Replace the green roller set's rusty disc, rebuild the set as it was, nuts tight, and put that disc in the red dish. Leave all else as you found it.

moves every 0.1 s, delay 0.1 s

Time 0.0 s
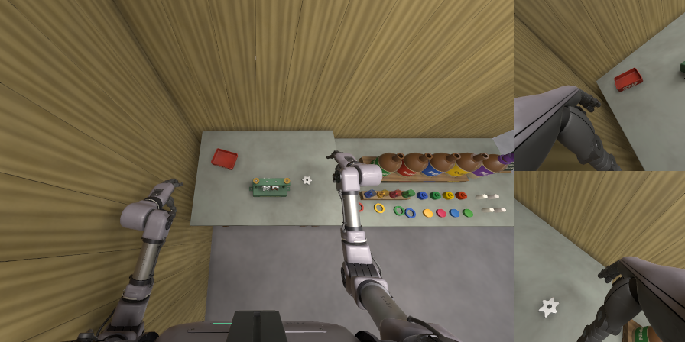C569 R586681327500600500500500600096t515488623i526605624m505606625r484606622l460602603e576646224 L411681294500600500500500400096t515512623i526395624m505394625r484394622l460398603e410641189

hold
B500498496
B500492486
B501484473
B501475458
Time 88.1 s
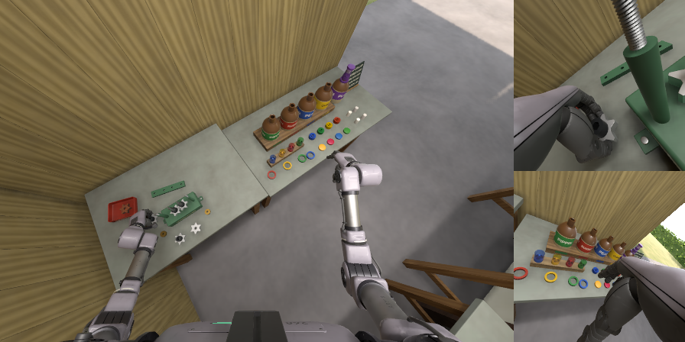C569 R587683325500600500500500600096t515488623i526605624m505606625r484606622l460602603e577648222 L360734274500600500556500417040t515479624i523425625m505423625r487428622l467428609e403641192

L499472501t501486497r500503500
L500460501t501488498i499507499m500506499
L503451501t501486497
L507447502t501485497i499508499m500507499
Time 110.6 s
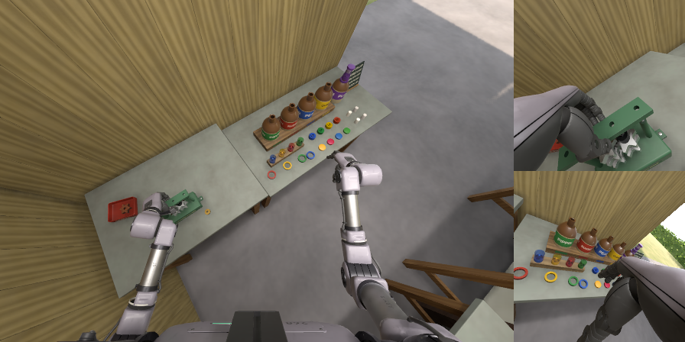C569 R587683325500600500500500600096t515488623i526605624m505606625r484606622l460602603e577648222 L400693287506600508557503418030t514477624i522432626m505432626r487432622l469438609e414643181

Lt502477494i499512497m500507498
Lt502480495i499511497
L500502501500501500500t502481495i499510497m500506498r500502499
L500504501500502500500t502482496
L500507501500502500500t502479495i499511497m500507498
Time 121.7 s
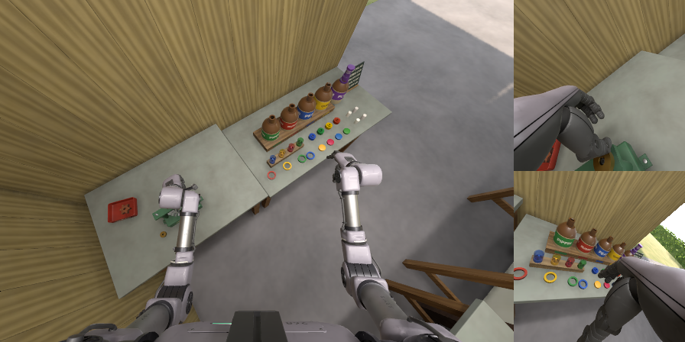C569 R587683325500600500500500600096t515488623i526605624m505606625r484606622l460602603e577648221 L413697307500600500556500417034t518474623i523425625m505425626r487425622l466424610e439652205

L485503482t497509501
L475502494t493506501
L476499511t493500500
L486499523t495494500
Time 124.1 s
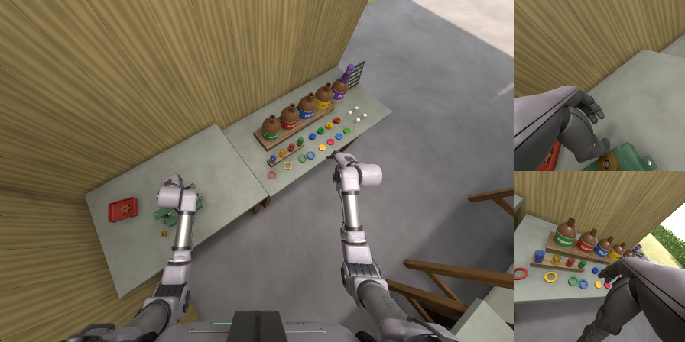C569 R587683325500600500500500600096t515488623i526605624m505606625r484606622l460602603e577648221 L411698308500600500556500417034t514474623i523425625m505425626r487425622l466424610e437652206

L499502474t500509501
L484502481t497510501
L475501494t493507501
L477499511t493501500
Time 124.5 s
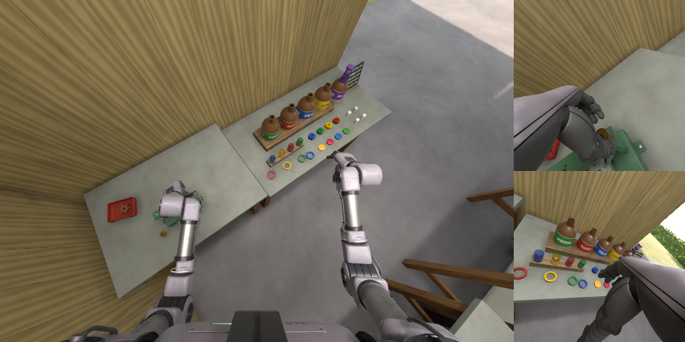C569 R587683325500600500500500600096t515488623i526605624m505606625r484606622l460602603e576648222 L413699300500600500556500417044t521484624i523425625m505425626r487425622l466424610e437652199

L486499523t495495500
L502499524t499491500
L515499519t503489500
L524500504t507492500
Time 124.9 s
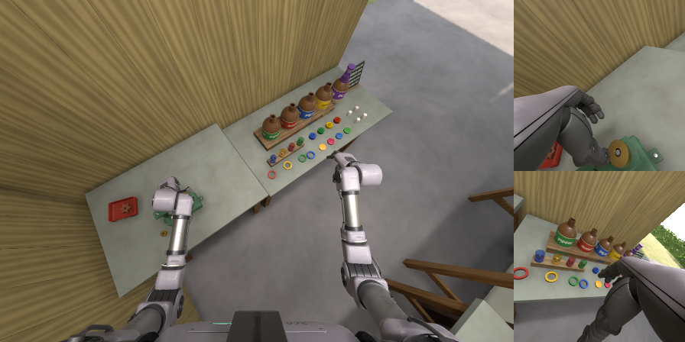C569 R587684325500600500500500600096t515488623i526605624m505606625r484606622l460602603e577648222 L407699306499600500556500417046t508486624i523425625m505425626r487425622l466424610e432652205

L526500492t508499500
L518497488t506504501
L510494491500496499500t504511502
L503491491500479500500t501513502
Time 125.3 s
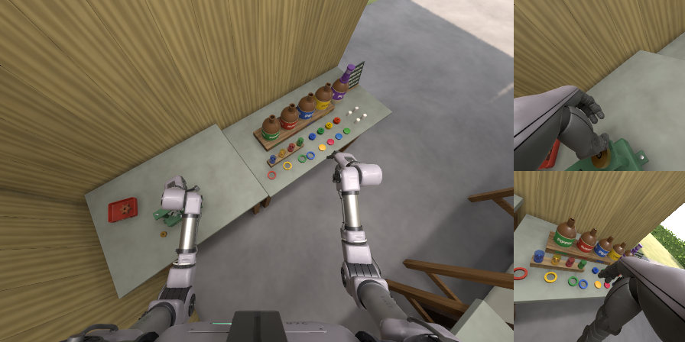C569 R587683325500600500500500600096t515488623i526605624m505606625r484606622l460602603e577648221 L415698305500600500556500417030t517470623i523425625m505425626r487425622l466424610e440652204

L499493486500460500500t499506500
L500497483500447500500t498502500
L499501483499446500500t498500500
L499501489499465501500t498499500
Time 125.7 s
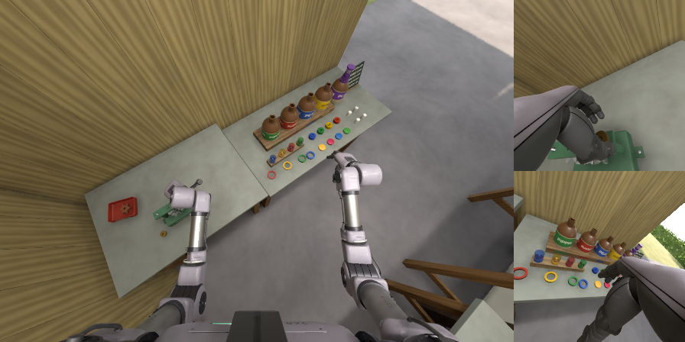C569 R587683325500600500500500600096t515488623i526605624m505606625r484606622l460602603e577648222 L415695300501600501587500452042t517482624i523425625m505425626r487425622l466424610e449652207

L499500495500484501500
hold
hold
L500504501t500498500i500502500m500502500r500502500
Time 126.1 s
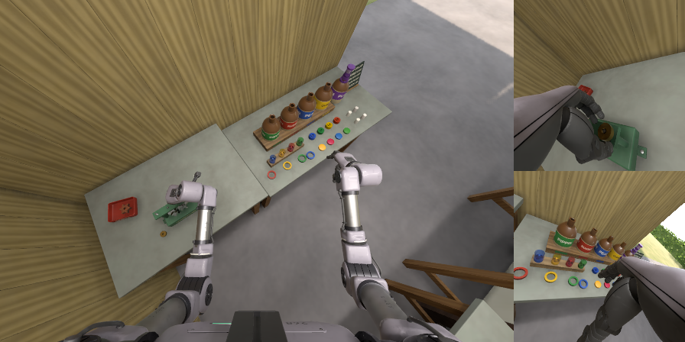C569 R587683325500600500500500600096t515488623i526605624m505606625r484606622l460602603e577648222 L415696297500600501598500481041t515481624i523425625m505425626r487425622l466424610e452652211

L500507501t500495500i500505500m500506500r500505500l501503500
L500508500t500491500i499508500m500509500r501508500l501506499
L500507500t500489500i499510500m500511500r501510500l502509499
Lt500497499i500502499m500501499r501506500l502508500
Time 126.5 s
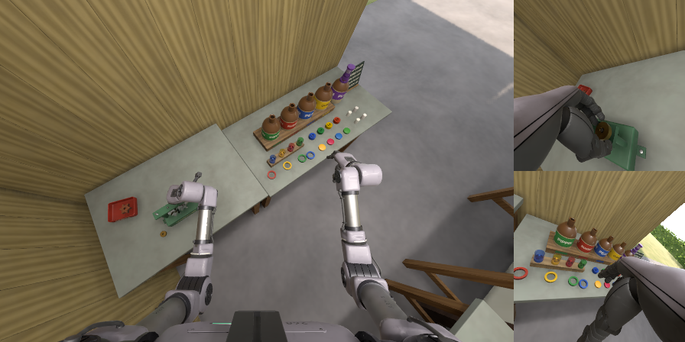C569 R587683325500600500500500600096t515488623i526605624m505606625r484606622l460602603e577648222 L415698298500600500598500481032t515477624i523430625m505430626r487429622l467427610e452652212

Lt501485496i499507498m500504498r501506500l501507500
Lt503472489i499514495m500507496
L500500500500504500500t504465485i498519494m500510496r500502500
L499500500499522500500t503470488i499517495m500510497
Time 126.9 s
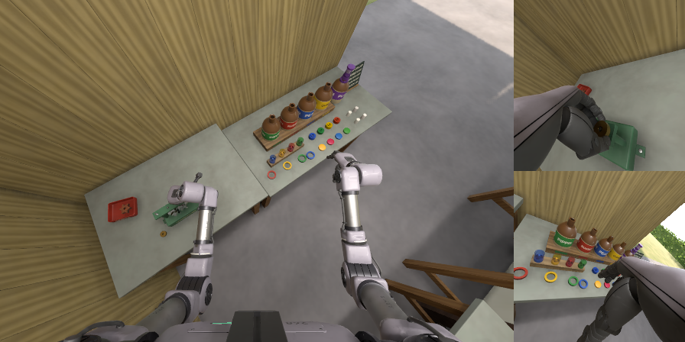C569 R587683325500600500500500600096t515488623i526605624m505606625r484606622l460602603e577648222 L415699298500600500598500481023t515471624i522434625m505433625r488437622l468436609e452652212

L498500499499542500500t503470487i499518494m500511496r500501500l500501500
L498500498500554500500t503468486i499518494m500512496
L498500499501557500500m500511496
L499499500501557500500t500468486m500509497
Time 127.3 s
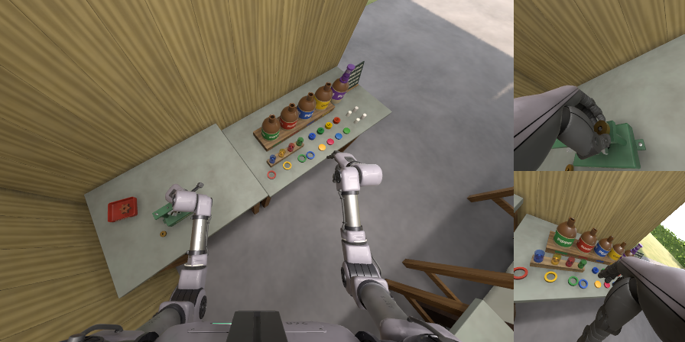C569 R587683325500600500500500600096t515488623i526605624m505606625r484606622l460602603e577648222 L415699297500600499579500438020t518470623i522434625m505435624r488439622l469437609e447652201

L499500500500558500500
L496499499500557500500t497470487m500511496
L494499499500558500500t499471486m500511496
L493498499501558500500
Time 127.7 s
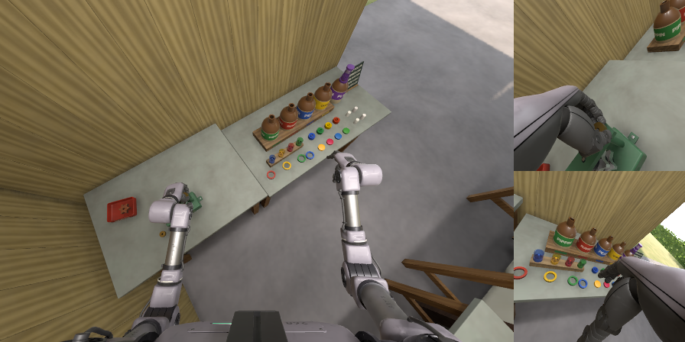C569 R588683325500600500500500600096t515488623i526605624m505606625r484606622l460602603e576648222 L416699297500600499512499401014t522465622i522439624m505433625r488439622l469438609e427650193

L491498501501553500500t497474487i499514495m500514496r500501500l500501500
L490497501501535500500t495482491r500503500l501504500
hold
L491497502t493487494i499514495m500512496r500504500l501504500
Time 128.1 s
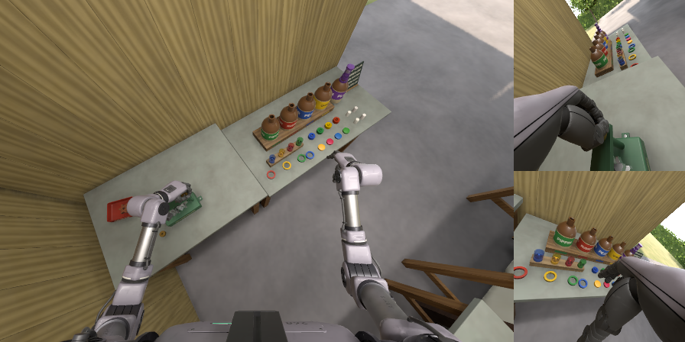C569 R588683325500600500500500600096t515488623i526605624m505606625r484606622l460602603e576648222 L417699297501600500447500415000t526450617i521442623m505436625r488440622l469439609e406644197

Lt492493497i499511496m500511497
Lt494496499i499509497m500509497
L491497502t493505502i500502499m500503498r500495501l499495501
Lt492523506i501488502m500491500r499487501l497488501
L491496502t490536507i502478502m500484500r498477500l495478500
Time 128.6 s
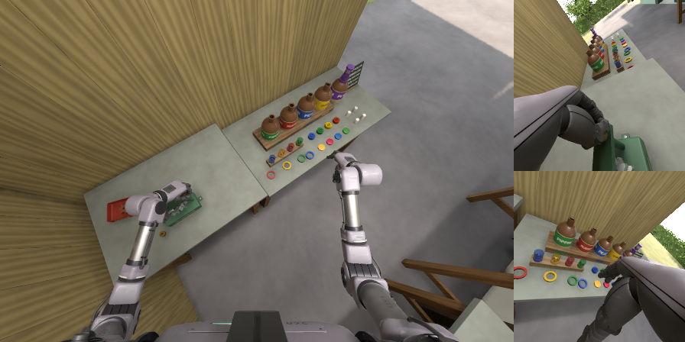C569 R588683325500600500500500600096t515488623i526605624m505606625r484606622l460602603e576648222 L417699297501600501444501417000t527450618i521442624m505437626r488443622l470442609e405643198

L491495502t489539506i502479501m500483500
L492491501t488538503m500489500r499488499l497488499
L497486500t492516500m500496500
L498482496499497500500t497502500
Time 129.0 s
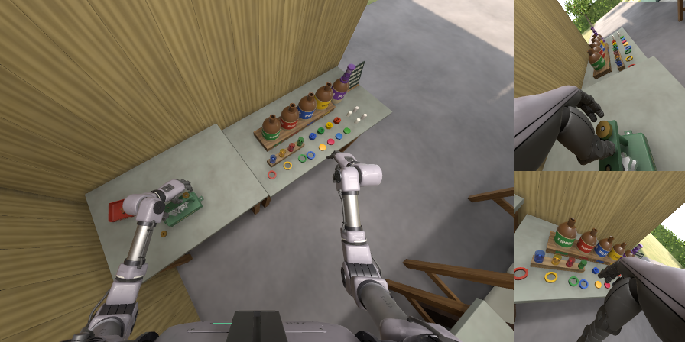C569 R587683325500600500500500600096t515488623i526605624m505606625r484606622l460602603e577648222 L414697297500600501444500417052t517487624i523420626m505420625r486421622l465420609e404642198

L492479491499491500500t500494500r500499500
L483479481500481500500
L475482470500471500500
L469486462500464500500
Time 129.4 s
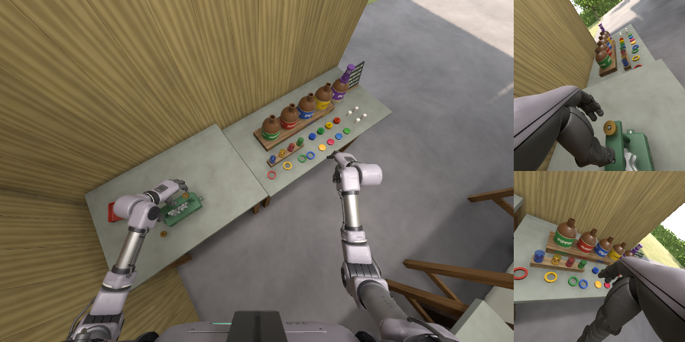C569 R587683325500600500500500600096t515488623i526605624m505606625r484606622l460602603e577648222 L411689294500600500456500410055t515489624i524419625m505419625r486419622l465419609e396637192

L467491459500460500500
L466499458500459500500
L466508458500459500500
L466519459500459500500
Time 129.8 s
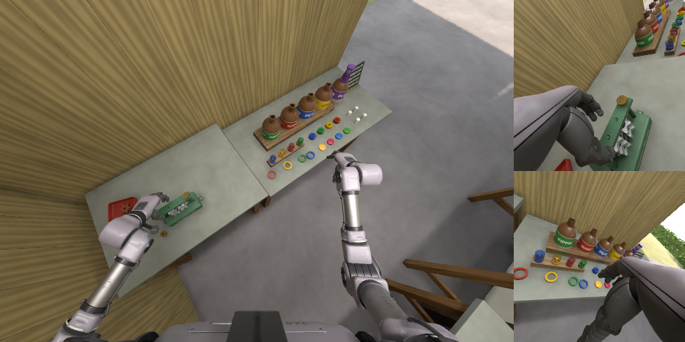C569 R587683325500600500500500600096t515488623i526605624m505606625r484606622l460602603e577648222 L398685278500600499508499400054t515488624i524419625m505419625r486419622l465419609e385621175

L467529462500462501500
L472539468500468501500
L477547472500473501500
L483553479500479501500
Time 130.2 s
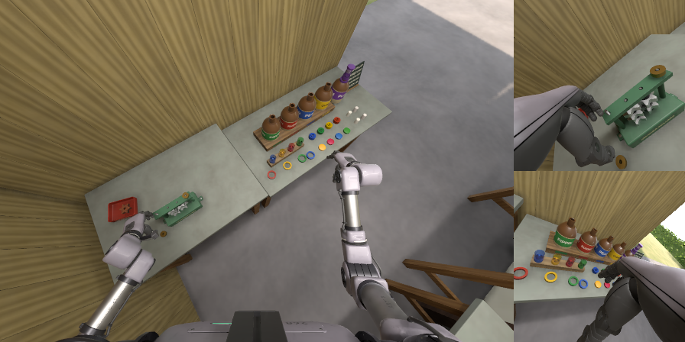C569 R587683325500600500500500600096t515488623i526605624m505606625r484606622l460602603e577648222 L385695263500600500556500417054t515488624i524419625m505419625r486419622l465419609e391620165

L487556484500485501500
L493554491500491500500
L496550494500494500500
L498538497
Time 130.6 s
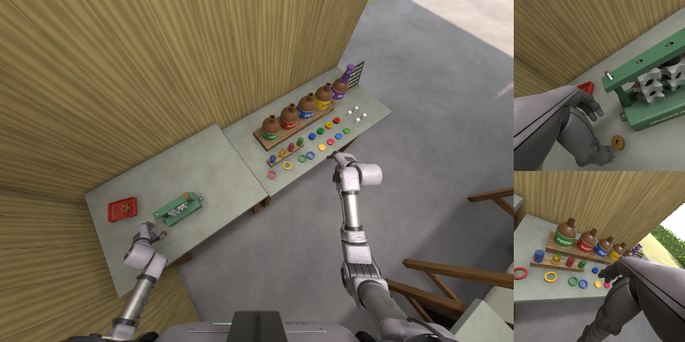C569 R587683325500600500500500600096t515488623i526605624m505606625r484606622l460602603e577648222 L379717256500600500574500432054t515488624i524419625m505419625r486419622l465419609e406633166

L499525498
L499511499
hold
hold
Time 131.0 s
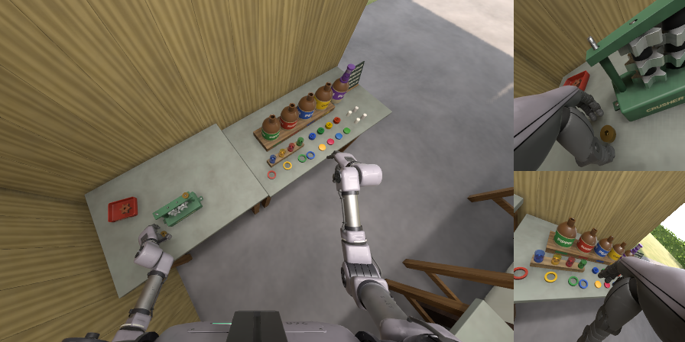C569 R587683325500600500500500600096t515488623i526605624m505606625r484606622l460602603e577648222 L379729255500600500575500434054t515488624i524419625m505419625r486419622l465419609e412638171

hold
L500500500
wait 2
L500506500t500496500i500503500m500504500r500504500l501504500
L500512499500499500500t500493500i499507500m500507500r501507500l502507500
L501514499t500490500i499510500m500510500r501510500l502510500
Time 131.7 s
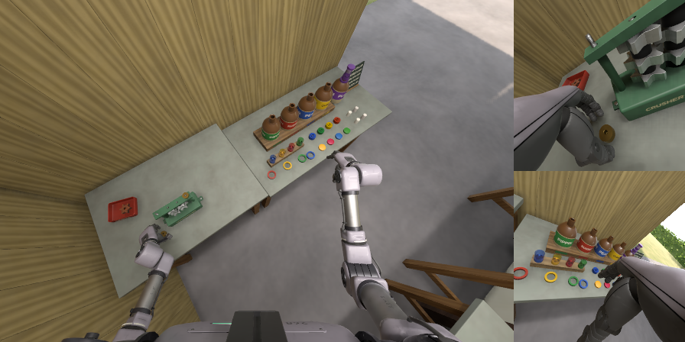C569 R587683325500600500500500600096t515488623i526605624m505606625r484606622l460602603e577648222 L379730255500600500575500434050t515486624i523420625m505421626r486421622l465421609e412638171

L500511500t500489500i499511500m500511500r501511500l502510500
L500506500t500490500i499511500m500511500r501511500l502511500
Lt500490500i500505500m500506500r500505500l501505500
Lt500497500i500505500m500506500r500505500l501505500
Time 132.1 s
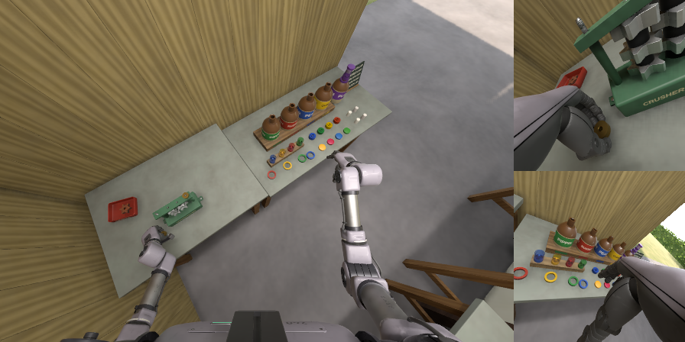C569 R587683325500600500500500600096t515488623i526605624m505606625r484606622l460602603e577648222 L379734255500600500576500435026t515474624i522433626m505434626r488434622l468434609e414640173

Lt500498499i500503499m500501499r500505500l501504500
L500501500t501490497i499507498m500504498
Lt502481494i499510497m500504498
Lt502480494i499510497m500505498
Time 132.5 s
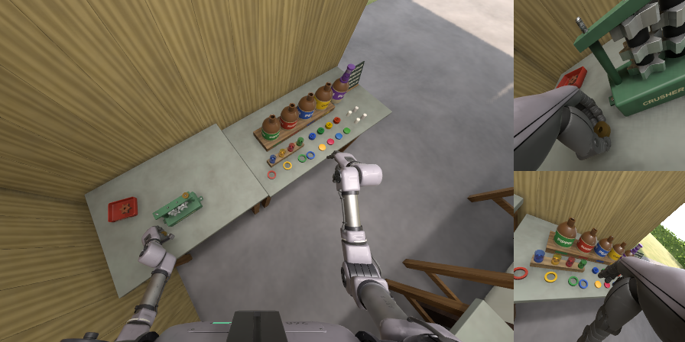C569 R587683325500600500500500600096t515488623i526605624m505606625r484606622l460602603e577648222 L379734255500600500576500435023t515473624i522435625m505435625r488439622l469438609e414640174

L500499500t502480494i499512497m500507498r500501500l500501500
L500493500r500502500l500502500
L500485501
L499470502500498500500
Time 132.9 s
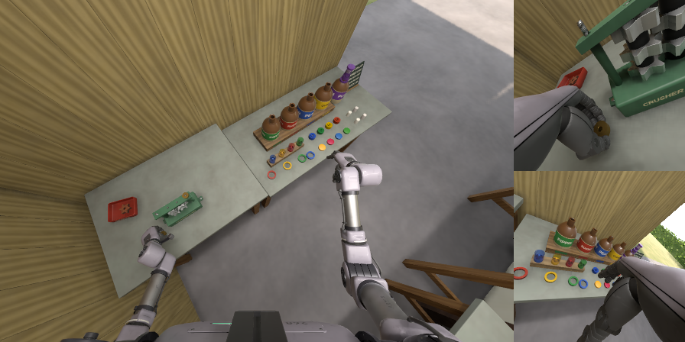C569 R587683325500600500500500600096t515488623i526605624m505606625r484606622l460602603e577648222 L379732255500600500576500435022t515472624i522435626m505435626r488441622l469440609e414640173

L500458503500495500500
L501449508500489500500
L503446513499483500500
L504447519499475500500
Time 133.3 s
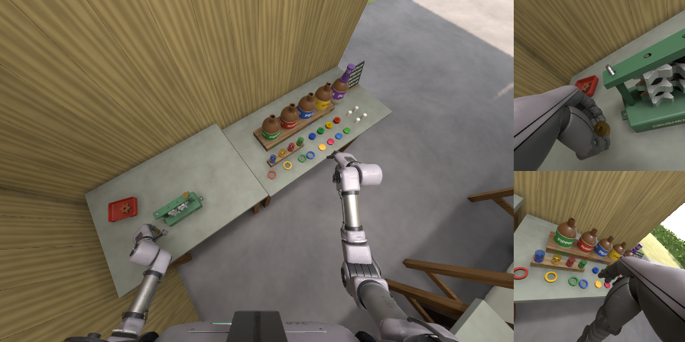C569 R587683325500600500500500600096t515488623i526605624m505606625r484606622l460602603e577648222 L379715257500600501583500444022t515472624i522435626m505435626r488441622l469440609e408635168

L505450524500468500500
L506457528500463500500
L507466529499460500500
L507476529499460500500
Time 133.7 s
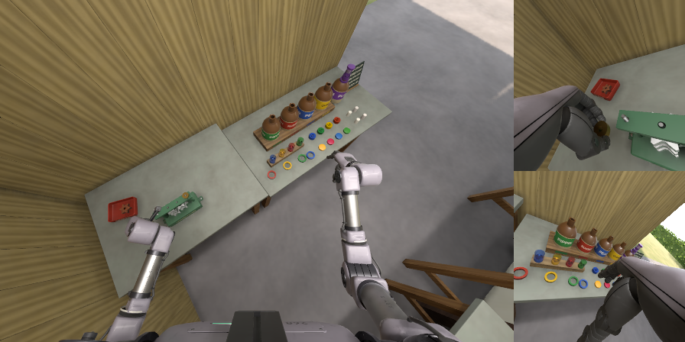C569 R587683325500600500500500600096t515488623i526605624m505606625r484606622l460602603e577648222 L381696266500600500599500485022t515472624i522435626m505435626r488441622l469440609e410640177

L506487527499464500500
L504498519499474501500
L503504512500483501500
L501506504
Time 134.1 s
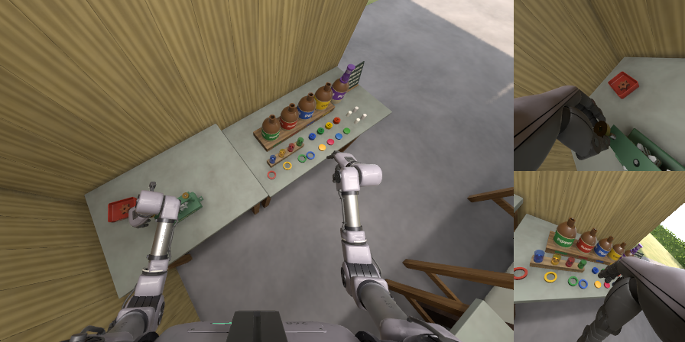C569 R587683325500600500500500600096t515488623i526605624m505606625r484606622l460602603e577648221 L383692276500600500596500529022t515472624i522435626m505435626r488441622l469440609e419649200

hold
L499500501500500500500
hold
hold
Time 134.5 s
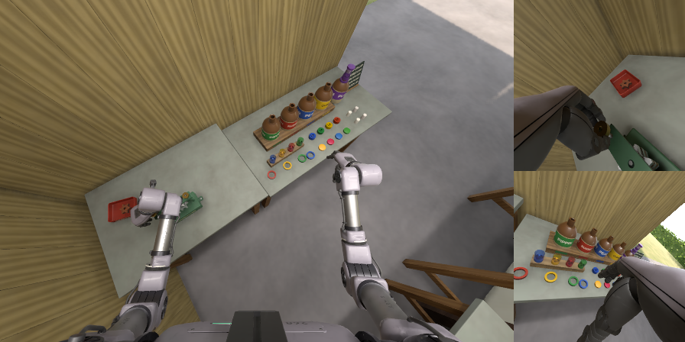C569 R587683325500600500500500600096t515488623i526605624m505606625r484606622l460602603e577648222 L384693276500600500594500533022t515472624i522435626m505435626r488441622l469440609e420649203

L500503500
L500505501
L501508501
L501508501
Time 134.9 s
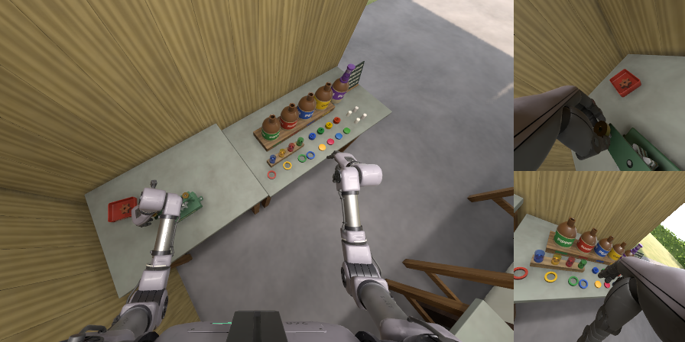C569 R587683325500600500500500600096t515488623i526605624m505606625r484606622l460602603e577648222 L384694277500600500594500533022t515472624i522435626m505435626r488441622l469440609e421649204

L500509499
L500507500500503500500
L500504500500522500500
L500502500500542500500
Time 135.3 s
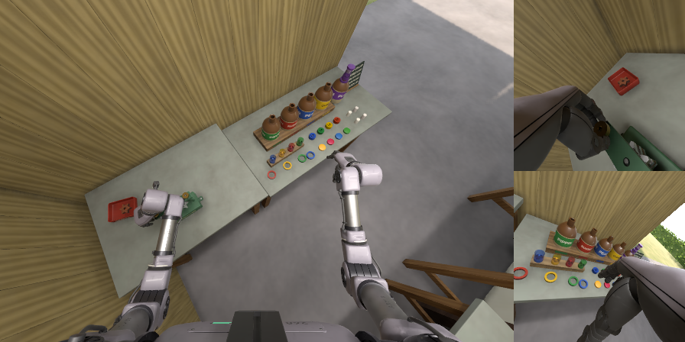C569 R587683325500600500500500600096t515488623i526605624m505606625r484606622l460602603e577648222 L384698277500600500596500529022t514472624i522435626m505435626r488441622l469440609e422650203

L500500499500554500500
L500500500500551500500
L501500500501534500500
hold
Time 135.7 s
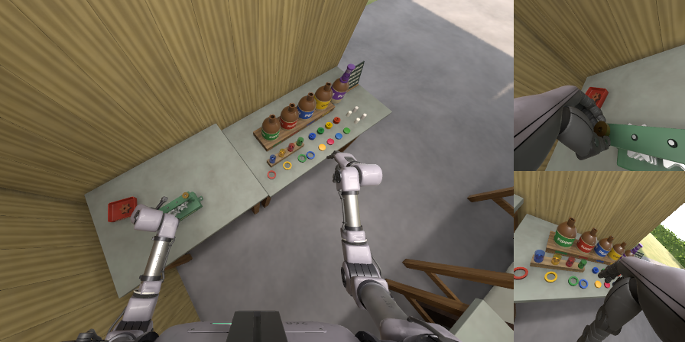C569 R587683325500600500500500600096t515488623i526605624m505606625r484606622l460602603e577648222 L384698276499600499592500462021t515472624i522435626m505435626r488441622l469440609e415645187

hold
L500500500500500499500
hold
Lt504481494
